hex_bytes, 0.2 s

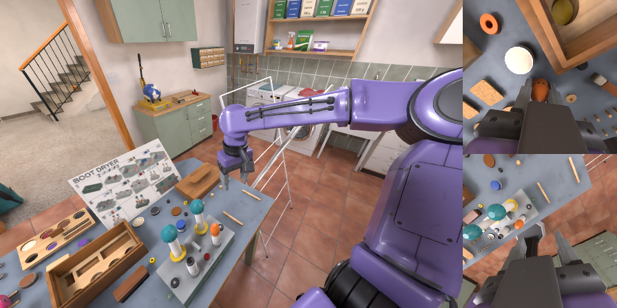R 11 382 368, 0 100 0, 86 0 50, 61. L -521 726 37, 0 100 0, 99 0 15, 33. Base. Camera 745, 0 59 80, 100 0 0

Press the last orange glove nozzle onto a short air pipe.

8008008008008008005B08438EE6987FE7FC7C6FF0800800800
